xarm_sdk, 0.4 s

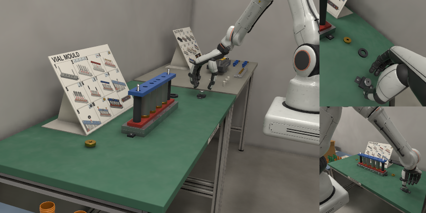R 557 -304 65, 0 0 -100, 100 7 0, 50, tips 21 29 176, 29 101 178, 6 101 178, -17 103 173, -39 105 155. Base. Camera 63 1378 480, 38 -88 -30, -91 -41 5
arm.set_servo_cartesian([557.3, -303.7, 64.6, 179.9, 0.0, 93.9])
arm.set_gripper_position(314)
arm.move_thumb(21.4, 29.3, 176.5)
arm.move_index(29.5, 100.7, 178.2)
arm.move_middle(6.1, 101.1, 177.8)
arm.move_ring(-17.5, 102.7, 172.8)
arm.move_little(-39.1, 104.9, 154.8)
base.move(0.0, 0.0, 0.0)

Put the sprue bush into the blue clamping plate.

arm.set_servo_cartesian([557.1, -304.1, 62.7, 179.9, 0.0, 93.9])
arm.set_gripper_position(247)
arm.move_thumb(21.4, 35.2, 176.0)
arm.move_index(29.5, 96.8, 177.7)
arm.move_middle(6.1, 99.7, 177.7)
arm.move_ring(-17.5, 101.5, 172.8)
arm.move_little(-39.0, 104.7, 154.8)
base.move(0.0, -0.2, 0.0)
